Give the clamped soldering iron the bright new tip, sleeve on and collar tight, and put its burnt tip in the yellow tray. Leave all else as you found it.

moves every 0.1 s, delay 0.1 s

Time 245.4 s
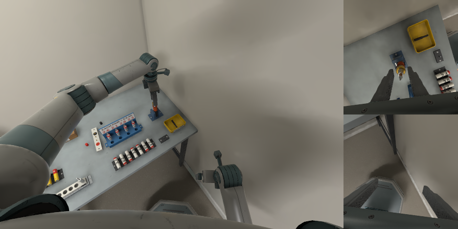C554 R549701294501598521600500496128e561655198 L475672396500600500535500406040e417598334

L500508499501497500500
hold
hold
L500499499500500500500
hold
hold
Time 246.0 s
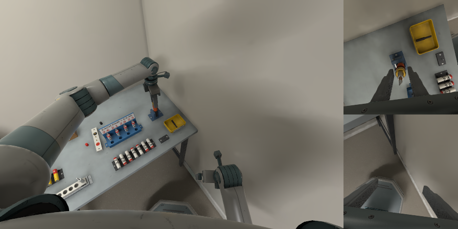C554 R549701294501598521600500496128e561655198 L475676396500600500538500408040e418600333

L500498499500500500460
hold
hold
hold
L500499499500504500500
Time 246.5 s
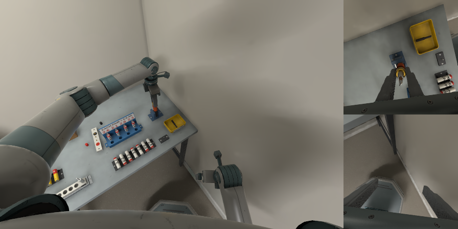C554 R549701294501598521600500496128e561655198 L475676396500600500538500408027e418600333

L500499499500525500500
L500499499500548500500
L500499499500565500500e499489505
L500500499500571500500
L500500499500571500500
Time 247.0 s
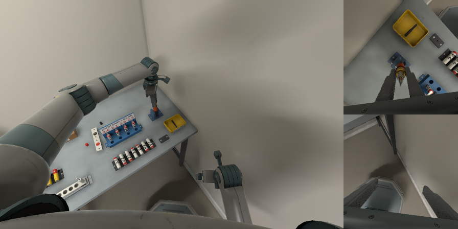C554 R549701295501598521600500496128e561655199 L475676396500600500482500402027e418598334

L500500499500570500500e499489504
L500500499500570500500
L500500499500570500500
L500500499500570500500
L500500499500570500500e500490504
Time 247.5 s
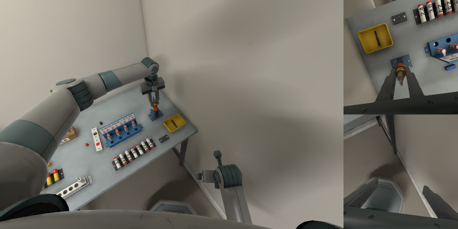C554 R549702295501598521600500496128e561655199 L475676396500600500405500468027e417594336

L500500499500570500500
L501500499500569500500
L501500499500569500500
L501500499500569500500e502491504
L501500499500570500500
